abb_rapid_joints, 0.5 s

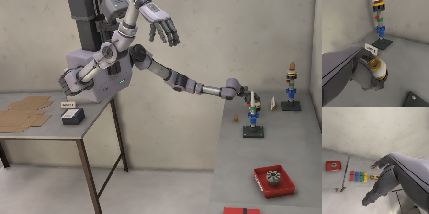R joints 117 -11 35 -2 -115 10, 607 -156 1542, 0 0 -100, 100 0 0, 96, tips 15 -12 123, 26 105 124, 5 106 125, -16 106 122, -40 102 103. L joints 19 40 53 4 -47 90, 505 730 834, 42 -1 -91, -3 -100 0, 57, tips 15 -10 124, 24 -81 125, 5 -82 125, -12 -41 56, -27 -39 52. Torso joints 470. Base. Camera 1480 -1123 1912, -62 65 -44, 76 64 -13
T_ROB_R: MoveAbsJ [117.2,-10.6,34.7,-2.0,-115.1,9.7], vmax, fine, tool0;
T_ROB_R: g_MoveTo 96.0;
T_ROB_R: Set_thumb [15.0,-12.0,123.1];
T_ROB_R: Set_index [25.9,105.4,124.4];
T_ROB_R: Set_middle [5.0,106.3,125.3];
T_ROB_R: Set_ring [-16.1,106.2,121.7];
T_ROB_R: Set_little [-39.7,102.0,103.2];
T_ROB_L: MoveAbsJ [18.7,39.7,52.6,4.3,-46.7,90.0], vmax, fine, tool0;
T_ROB_L: g_MoveTo 56.7;
T_ROB_L: Set_thumb [14.8,-9.9,124.5];
T_ROB_L: Set_index [23.6,-81.2,125.3];
T_ROB_L: Set_middle [5.0,-82.0,125.4];
T_ROB_L: Set_ring [-11.6,-41.4,56.5];
T_ROB_L: Set_little [-27.4,-38.8,52.3];
Set_torso [469.9];
Set_base [0.0,0.0,0.0];

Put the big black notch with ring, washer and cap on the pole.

T_ROB_R: MoveAbsJ [117.3,-10.6,34.7,-2.0,-115.1,9.7], vmax, fine, tool0;
T_ROB_L: MoveAbsJ [23.5,43.1,66.5,6.6,-65.9,88.5], vmax, fine, tool0;
T_ROB_L: g_MoveTo 41.7;
T_ROB_L: Set_thumb [16.0,-26.0,123.3];
T_ROB_L: Set_index [22.7,-72.9,124.4];
T_ROB_L: Set_middle [5.0,-74.6,124.2];
T_ROB_L: Set_ring [-11.5,-41.3,56.5];
T_ROB_L: Set_little [-27.2,-38.8,52.3];
